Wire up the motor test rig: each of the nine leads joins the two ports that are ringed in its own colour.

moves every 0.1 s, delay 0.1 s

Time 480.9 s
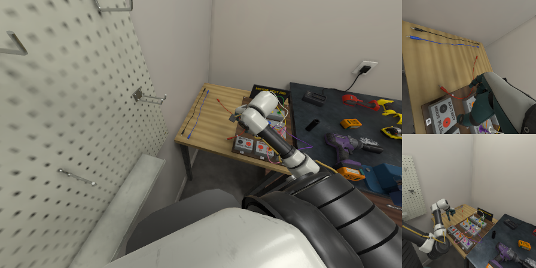C553 R552626359522598497469510594049t515503624i515590626m507544574r491540566l479539559e594606279 E478553

R485510511497493511500
R483515514496492514500
R484518514495492515500
R486520513495491515500
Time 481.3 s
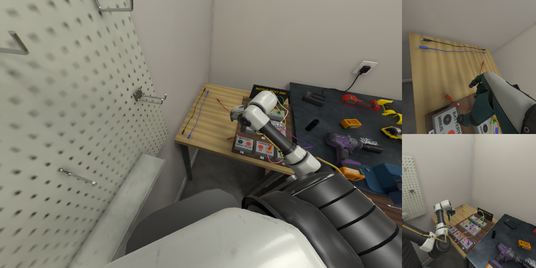C553 R546632364505600492457509590049t515503624i515590626m507544574r491540566l479539559e595605282 E478553

R488521511496492516500
R491522509496493516500
R493522508496493516500
R495523506497493517500
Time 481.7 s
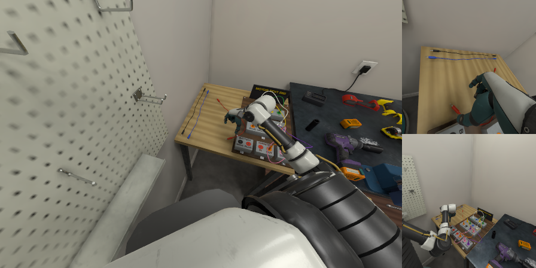C553 R541641368486598486447505584049t515503624i515590626m507544574r491540566l479539559e595604282 E478553

R496522505497494517500
R498522503498496515500
R498520502499497514500
R499518501499498511500
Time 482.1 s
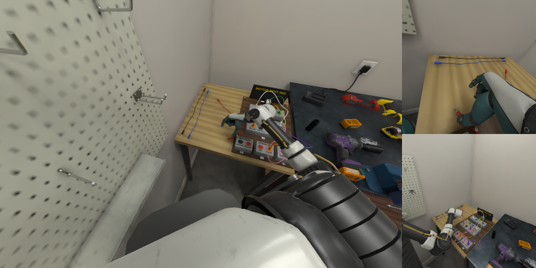C553 R539650370465592480440495580049t515503624i515590626m507544574r491540566l479539559e593605284 E478553

R499514501500498507500
R499509500500499503500
R499503499500500501500
R499500499
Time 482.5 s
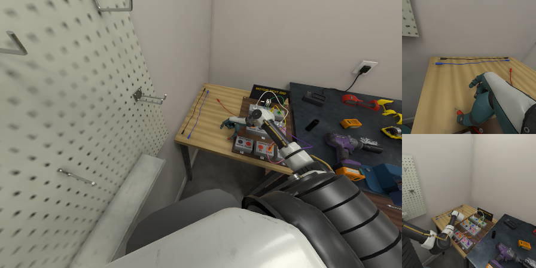C553 R539656370457588479439490579049t515503624i515590626m507544574r491540566l479539559e591607284 E478553

hold
R499499499
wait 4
R499498498
hold
R500498499
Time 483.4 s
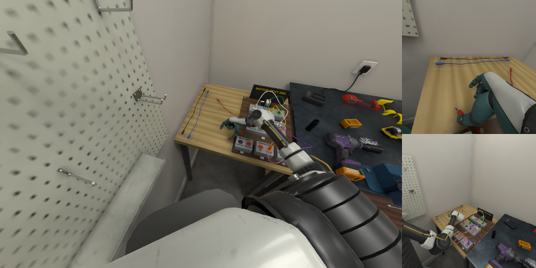C553 R539656370457588479439490579049t515503624i515590626m507544574r491540566l479539559e591607284 E478553

hold
hold
R500501499500503500500
R501504499500506500500
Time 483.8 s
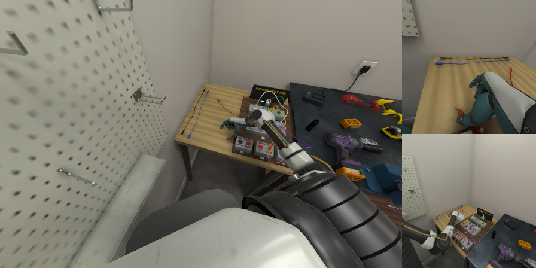C553 R539656370457588479440490580049t515503624i515590626m507544574r491540566l479539559e591607284 E478553

R501508499
R499508500
R497505506
R496501511
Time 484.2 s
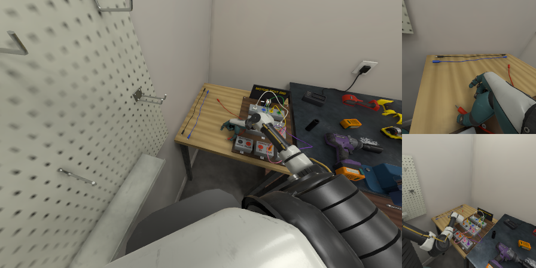C553 R539660370456588481443490582049t515503624i515590626m507544574r491540566l479539559e591608283 E478553

R495499514
R495498514
R495498515
R496498513
